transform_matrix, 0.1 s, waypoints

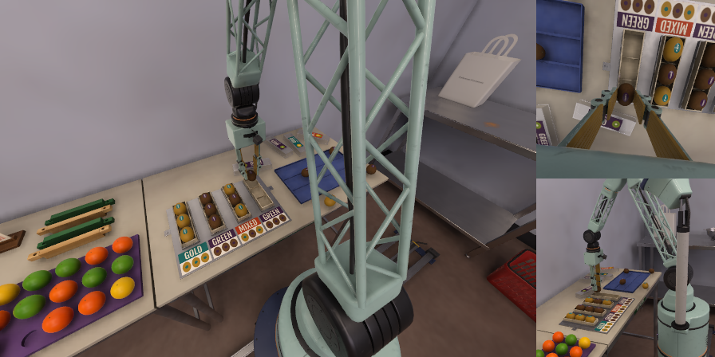R 579 -45 951, 0 -1 -100, 2 100 -1, 41. Base. Head -30 46. Camera 50 170 1493, 60 -35 -72, -50 -87 0
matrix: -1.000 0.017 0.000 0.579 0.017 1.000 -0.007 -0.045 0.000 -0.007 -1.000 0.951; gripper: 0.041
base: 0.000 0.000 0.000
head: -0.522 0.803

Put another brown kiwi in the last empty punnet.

matrix: -1.000 0.016 0.004 0.580 0.016 1.000 0.003 -0.043 -0.004 0.003 -1.000 0.943; gripper: 0.038
head: -0.516 0.805
